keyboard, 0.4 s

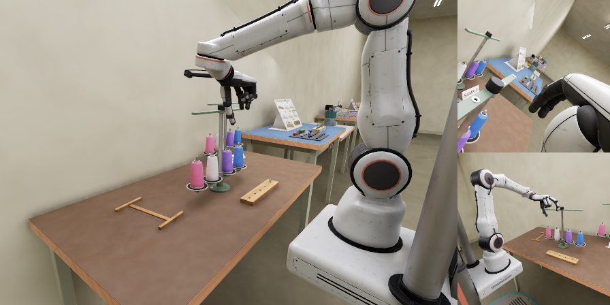R 41 88 919, 22 90 37, 42 -43 80, 93, tips 22 10 177, 34 122 178, 9 125 178, -14 57 94, -30 55 85. Base. Camera 458, 1 27 96, 100 -3 0

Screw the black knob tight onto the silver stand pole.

> a9 r44 w19 k5 q14 j1 x34 thumb 0 12 0 index 0 -16 0 middle 0 -16 0
